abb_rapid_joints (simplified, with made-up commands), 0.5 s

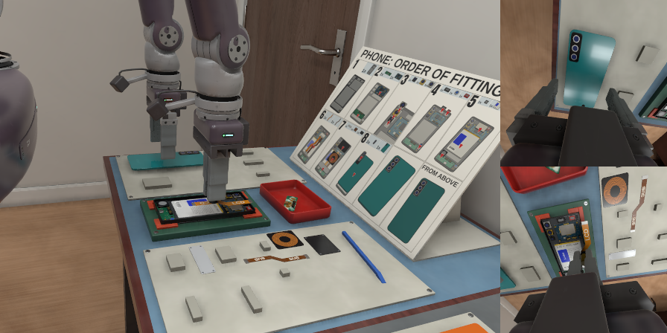R joints -22 36 11 112 -2 21 24, 401 -53 61, 1 -1 -100, 0 -100 1, 9. L joints 4 27 26 114 0 13 -4, 374 214 43, 0 0 -100, 1 -100 0, 94. Torso joints 695. Base. Camera 194 -640 362, 38 84 -38, 92 -38 8
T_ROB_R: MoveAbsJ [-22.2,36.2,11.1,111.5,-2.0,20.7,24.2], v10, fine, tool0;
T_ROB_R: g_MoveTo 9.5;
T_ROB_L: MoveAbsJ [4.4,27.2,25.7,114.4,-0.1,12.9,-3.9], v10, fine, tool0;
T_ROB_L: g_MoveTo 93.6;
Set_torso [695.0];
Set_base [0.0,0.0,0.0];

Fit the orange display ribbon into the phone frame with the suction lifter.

T_ROB_R: MoveAbsJ [-29.4,37.0,12.9,112.2,-0.8,17.6,30.3], v150, fine, tool0;
T_ROB_R: g_MoveTo 0.2;
T_ROB_L: MoveAbsJ [4.4,27.2,25.7,114.4,0.1,12.9,-4.0], v10, fine, tool0;
T_ROB_L: g_MoveTo 94.0;
Set_base [-0.2,0.0,0.0];
